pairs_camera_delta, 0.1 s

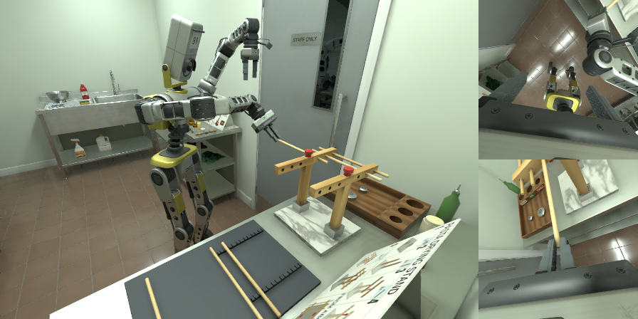R 173 -98 1007, 61 79 -4, -78 58 -24, 9. L 54 -403 1065, 0 90 44, -40 40 -83, 110. Base. Camera 602, 0 -90 -44

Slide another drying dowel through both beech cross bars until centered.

R: position x=+17 y=+12 z=-25 rotation rx=-0.1 ry=+0.0 rz=-0.1 grip=-9 | L: position x=+0 y=+0 z=+0
